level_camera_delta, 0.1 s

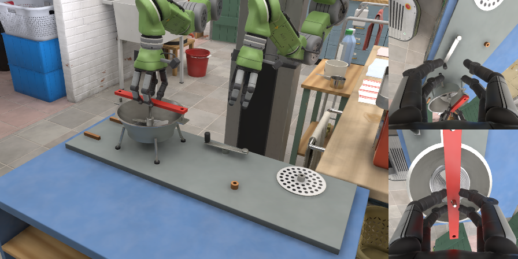R -113 429 940, -5 99 -9, -49 -10 -86, 17, tips 18 -16 145, 18 17 145, -18 16 145, -18 -17 146. L 138 416 929, -20 96 -21, -4 -23 -97, 37, tips 19 27 147, 18 -26 147, -18 -26 146, -18 26 146. Base. Camera 595, 2 48 87, 100 -4 0

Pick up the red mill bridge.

R501506500500500500485t500531481i500457472m500457472r500544470 L500500500500500500501t500500500i500500500m500500500r500500500 B500500500
